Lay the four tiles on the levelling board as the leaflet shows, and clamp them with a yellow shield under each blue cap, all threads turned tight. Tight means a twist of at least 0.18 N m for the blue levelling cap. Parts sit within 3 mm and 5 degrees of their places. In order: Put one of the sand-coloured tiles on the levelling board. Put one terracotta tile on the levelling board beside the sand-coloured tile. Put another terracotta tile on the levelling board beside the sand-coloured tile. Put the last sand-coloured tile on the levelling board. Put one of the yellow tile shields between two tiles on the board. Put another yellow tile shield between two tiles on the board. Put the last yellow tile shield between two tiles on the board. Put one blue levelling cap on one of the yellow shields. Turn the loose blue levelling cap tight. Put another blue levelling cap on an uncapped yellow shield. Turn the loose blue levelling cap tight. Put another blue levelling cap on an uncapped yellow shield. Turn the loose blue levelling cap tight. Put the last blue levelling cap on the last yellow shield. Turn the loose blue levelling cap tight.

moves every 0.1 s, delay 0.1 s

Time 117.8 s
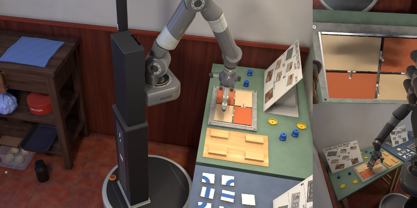C539 R596822665501600501521499598152t500410676i530589678m500588678r470589678e543670648

Ri500527485m500502500r500526486
Rt500499500i500521487r500519488
Ri500513490r500513489
Ri500507494
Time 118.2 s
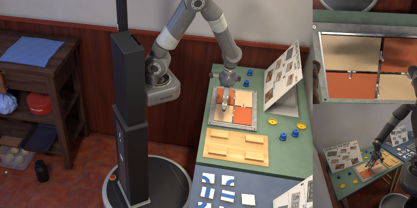C539 R596822665501600501521499598152t500407676i530617663m500591678r470618663e543670648

hold
Rt500502500m500497500
R503500497500501500500t500511500m500489500
R506500493500504500500t500512500m500488500
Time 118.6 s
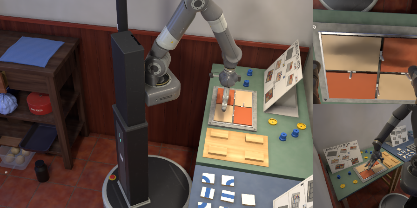C539 R596822665501600501521499598152t500408676i530624657m500590678r470619662e543670648

R509501490500507500500t500510500m500489500
R512501488500508500500t500508499m500489500
R515501486500509499500t500507500m500489500
R516501483500510499500t500506500m500489500
